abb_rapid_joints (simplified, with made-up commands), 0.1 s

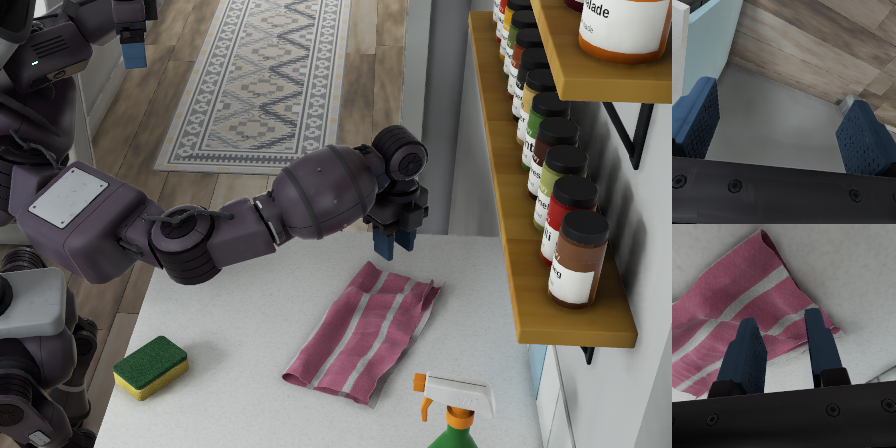R joints 115 78 -51 63 -97 108 -104, 841 -469 80, -1 -3 -100, 90 43 -2, 33. L joints 157 41 -56 111 -52 106 -64, 456 -52 269, 0 0 -100, 0 100 0, 94. Torso joints 57. Camera 501 -1605 990, 17 79 -59, 98 -20 1
T_ROB_R: MoveAbsJ [114.8,77.8,-50.8,63.4,-97.0,107.7,-103.6], v10, fine, tool0;
T_ROB_R: g_MoveTo 33.2;
T_ROB_L: MoveAbsJ [156.9,40.7,-55.8,110.9,-52.0,105.6,-64.5], v10, fine, tool0;
T_ROB_L: g_MoveTo 94.0;
Set_torso [57.3];

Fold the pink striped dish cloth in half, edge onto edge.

T_ROB_R: MoveAbsJ [112.8,78.8,-51.1,67.0,-96.2,106.5,-116.8], v150, fine, tool0;
